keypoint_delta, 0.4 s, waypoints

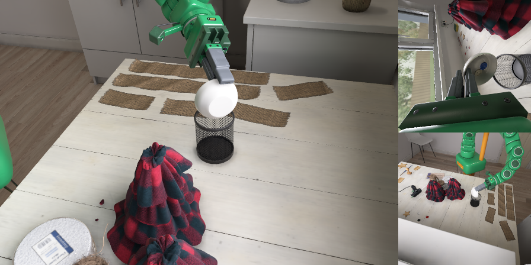R 26 357 550, 31 36 -88, -37 90 24, 10. Camera 546, -3 66 75, 100 5 0

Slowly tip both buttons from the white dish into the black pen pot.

R497513512497483497505466489
